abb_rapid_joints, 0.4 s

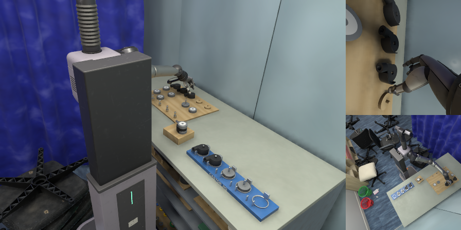R joints 54 32 -81 50 -69 33 148, 265 -740 62, -43 -25 -87, 49 -87 0, 45, tips 13 0 105, 13 79 105, 5 36 62, -8 34 55. Torso joints 811. Base. Camera -799 359 763, 64 -57 -51, -65 -76 4
MoveAbsJ [54.2,32.3,-80.5,49.8,-68.7,33.3,148.1], vmax, fine, tool0;
g_MoveTo 44.6;
Set_thumb [12.6,0.3,104.9];
Set_index [12.7,78.6,105.5];
Set_middle [5.3,36.3,61.9];
Set_ring [-8.2,33.9,55.1];
Set_torso [810.8];
Set_base [0.0,0.0,0.0];

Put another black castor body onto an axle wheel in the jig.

MoveAbsJ [49.7,34.7,-79.3,41.7,-72.4,30.3,156.3], vmax, fine, tool0;
g_MoveTo 41.0;
Set_thumb [12.6,4.0,104.9];
Set_index [12.7,74.1,105.5];
Set_middle [5.3,36.4,62.0];
Set_ring [-8.2,33.7,54.3];
